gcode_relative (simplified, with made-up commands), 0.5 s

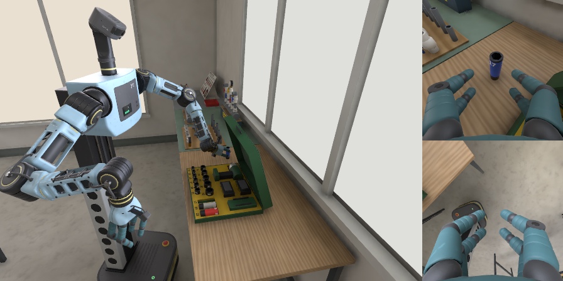R 302 -477 260, 0 0 -100, -34 -94 0, 24, tips 18 -20 131, 19 21 131, -19 20 131, -19 -20 131. L 506 382 68, 36 71 -60, 89 -45 0, 61, tips 19 39 131, 19 -39 131, -19 -39 131, -19 39 131. Base. Camera 605 -919 812, -12 88 -45, 99 13 -1

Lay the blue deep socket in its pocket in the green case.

T1 G91 G1 X0.0 Y0.0 Z0.0 A0.0 B0.0 C0.0 S24.2
T2 G91 G1 X10.5 Y10.3 Z-15.8 A0.0 B0.0 C0.0 S48.9
T2 M100 (thumb) 0.0 -7.7 -0.5
T2 M100 (index) 0.0 10.4 -0.9
T2 M100 (middle) 0.0 11.2 -1.0
T2 M100 (ring) 0.0 -11.2 -0.9
